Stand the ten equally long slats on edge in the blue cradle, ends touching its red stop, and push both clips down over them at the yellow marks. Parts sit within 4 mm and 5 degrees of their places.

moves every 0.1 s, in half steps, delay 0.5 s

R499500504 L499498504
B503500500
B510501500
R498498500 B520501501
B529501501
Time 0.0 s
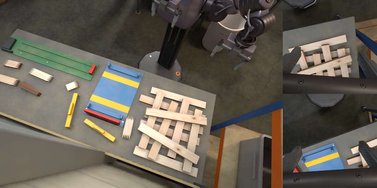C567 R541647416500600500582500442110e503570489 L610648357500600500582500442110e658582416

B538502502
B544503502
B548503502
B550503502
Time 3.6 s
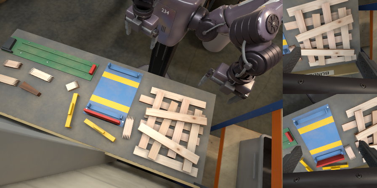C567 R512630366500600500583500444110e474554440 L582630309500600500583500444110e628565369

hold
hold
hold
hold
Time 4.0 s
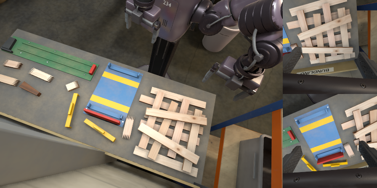C567 R512621367500600500583500444110e473545440 L582622309500600500583500444110e628556369

hold
L503500503
L506502501500500502500
R500500502 L512506499499498506500
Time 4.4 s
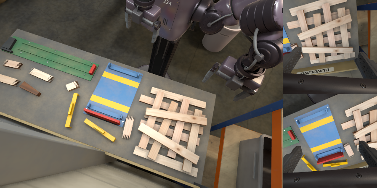C567 R512621366500600500583500444110e473543439 L582622309500600500583500444110e629555368

L518510498500498508500
L522514499500498510500
L524520499501500514500
L524526499501500516500
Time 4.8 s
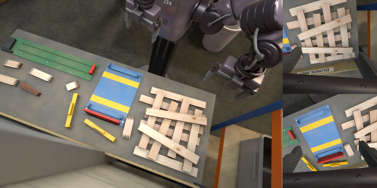C567 R512621367500600500583500444110e473543439 L582622309500600500583500444110e629555368

L522532497503500516500
L516540499504504518500
L510548500502506520500
L503554503503506522500
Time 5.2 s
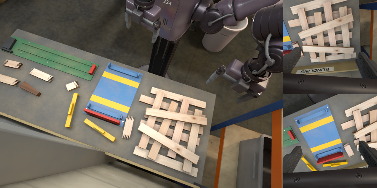C567 R512621366500600500583500444110e473543439 L587625308492600501583507445110e634560369

L491560506505510522500e536566486
R499498504 L479564508505512522500e532572477
L465566509503514522500e525576472
L453566512502518520500e518576468
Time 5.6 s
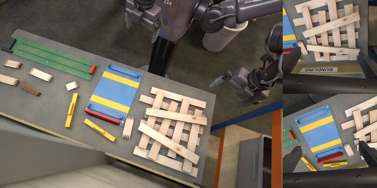C567 R512621367500600500583500444110e473543439 L591632307481598503581518444110e644569369

L444566516504520518500e510576459
L439562519503522516500e503574454
L433556522501524512500e494566452
L428552526500524508500e487558448
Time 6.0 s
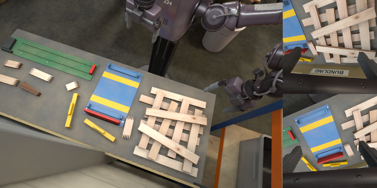C567 R512621367500600500583500444110e473543439 L588647307463592509571535438110e652584367

L427548530497526505500e476550444
L427544532495528503500e469540443
L431540531494530499500e463530440
L439536531491532498500e457522442
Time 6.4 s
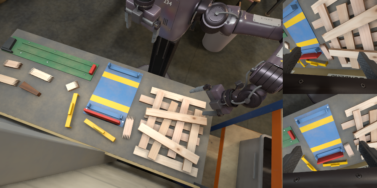C567 R512621366500600500583500444110e473543439 L576662310453586518554545429110e655601358

L447532530489532494500e456514446
Re501496494 L454528526486530493500e452496449
Re501502496 L464524522484530491500e453484453
L471522516481530488500e448476456
